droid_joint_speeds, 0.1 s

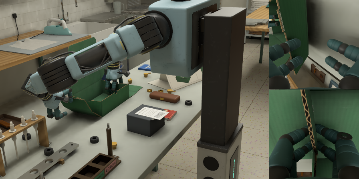R joints 74 41 -104 80 81 -64 -48, 506 -228 19, 0 0 -100, -2 100 0, 0, tips 19 -5 130, 19 8 131, -19 7 128, -19 -5 127. L joints 63 48 -87 78 -56 52 98, 508 132 84, 0 -72 -70, -1 70 -72, 41, tips 19 28 113, 19 -29 113, -19 -28 113, -19 29 113. Torso joints 817. Base. Camera -419 1114 662, 48 -80 -36, -86 -50 -4

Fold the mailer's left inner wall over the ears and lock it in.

[0.00, 0.00, 0.00, 0.00, 0.00, 0.00, 0.00, 1.00, 0.000, 0.000, 0.000, 0.000, 0.000, 0.000, 0.000, 0.000, 0.000, 0.000, 0.000, 0.000, -0.11, -0.30, 0.07, -0.15, 0.10, -0.10, -0.10, 0.64, 0.000, 0.000, 0.000, 0.000, 0.000, 0.000, 0.000, 0.000, 0.000, 0.000, 0.000, 0.000, 0.000, 0.000, 0.000, 0.00]
